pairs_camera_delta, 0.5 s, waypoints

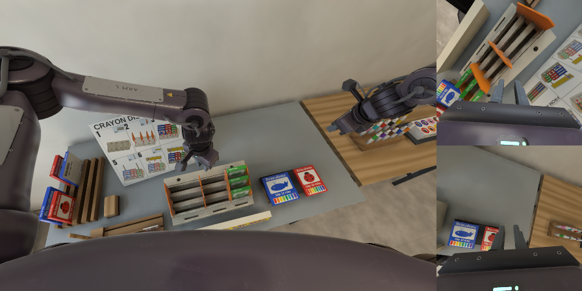R 398 -66 612, 0 17 99, 82 -56 10, 18. L -54 72 643, 1 54 84, -80 -51 33, 22. Base. Head 0 57. Camera 772, 0 -54 -84

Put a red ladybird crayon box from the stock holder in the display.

R: position x=+1 y=+0 z=+0 rotation rx=+0.0 ry=+0.1 rz=+0.0 | L: position x=-81 y=-19 z=+35 rotation rx=-0.1 ry=-11.0 rz=-16.8 | base forward=+0 left=+0 turn_left=+0.0
